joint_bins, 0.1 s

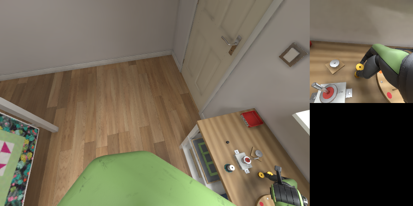R joints -18 40 97 -53 99, 405 -453 75, 35 13 -93, 34 -94 0, 13, tips 15 28 125, 15 66 125, 7 45 63, -10 43 56. Torso joints 870. Base. Camera 108 34 789, 44 26 -86, 51 -86 0

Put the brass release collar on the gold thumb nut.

130 124 118 139 121 0 128 128 128 128 128 128 128 128 128 128 128 128 128 128 128 128
